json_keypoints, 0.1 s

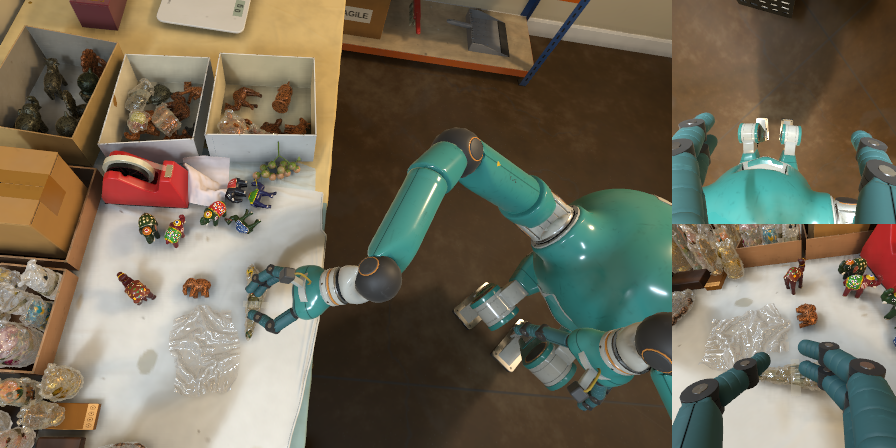R 750 -464 79, 63 -50 -60, -66 -75 -7, 26, tips 0 -22 146, 12 22 147, -12 22 147. L 436 -56 131, 0 0 -100, 0 -100 0, 126, tips 0 75 145, 12 -74 147, -12 -74 147. Camera 830 -296 825, -35 -24 -91, -75 65 12
{"right": {"points": [674.5, -403.8, 150.3, 765.2, -446.2, 80.2, 734.6, -480.9, 76.9], "thumb": [0.0, -21.9, 145.5], "index": [11.5, 21.5, 146.7], "middle": [-11.5, 21.8, 147.1]}, "left": {"points": [435.7, -55.7, 250.9, 435.8, -129.0, 131.0, 435.8, 17.1, 130.7], "thumb": [0.0, 75.1, 145.4], "index": [11.5, -74.0, 146.6], "middle": [-11.5, -74.0, 146.6]}}

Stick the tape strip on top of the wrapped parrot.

{"right": {"points": [660.0, -414.0, 191.5, 743.2, -451.0, 110.0, 712.7, -485.0, 107.1], "thumb": [0.0, -22.0, 145.5], "index": [11.5, 22.1, 147.4], "middle": [-11.5, 20.7, 147.0]}, "left": {"points": [435.8, -55.9, 250.6, 435.9, -129.2, 130.8, 435.8, 16.9, 130.5]}}
